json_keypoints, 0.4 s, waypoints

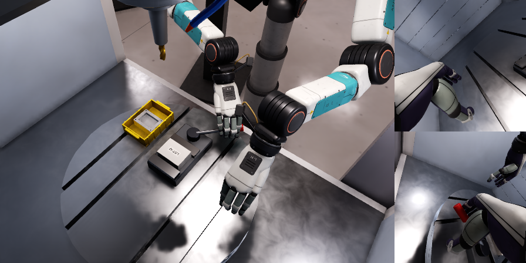R 427 85 77, 1 0 -100, 64 77 0, 74, tips 15 3 122, 21 94 122, 4 92 123, -13 92 120, -28 92 103. L 637 229 150, 0 0 -100, -100 0 0, 73, tips 15 -3 122, 21 -92 122, 4 -92 123, -12 -92 119, -28 -92 103. Camera 928 332 788, -47 -35 -81, -61 79 1
{"right": {"points": [425.8, 85.2, 197.5, 396.6, 48.8, 77.2, 456.7, 121.6, 77.7], "thumb": [14.9, 3.1, 121.9], "index": [20.6, 93.5, 121.7], "middle": [3.6, 91.6, 123.2], "ring": [-12.5, 91.5, 119.8], "little": [-27.9, 92.0, 103.2]}, "left": {"points": [636.3, 228.8, 269.9, 590.0, 228.8, 149.8, 683.3, 228.7, 150.0], "thumb": [15.0, -3.3, 121.9], "index": [20.7, -91.5, 122.3], "middle": [4.3, -91.8, 123.2], "ring": [-12.2, -91.9, 119.5], "little": [-28.0, -91.8, 103.3]}}

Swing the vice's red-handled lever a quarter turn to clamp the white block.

{"right": {"points": [398.8, 41.1, 197.2, 382.0, -0.8, 77.0, 415.3, 84.2, 77.3], "thumb": [14.9, 3.0, 121.9], "index": [21.7, 86.9, 122.7], "ring": [-12.5, 91.7, 119.8], "little": [-27.9, 92.0, 103.0]}, "left": {"points": [636.2, 228.9, 269.9, 589.7, 229.0, 149.8, 683.4, 228.8, 150.1], "thumb": [15.0, -2.9, 121.7], "index": [20.7, -91.8, 122.5], "middle": [4.4, -91.1, 122.9], "ring": [-12.1, -91.9, 119.5], "little": [-28.0, -92.0, 103.3]}}
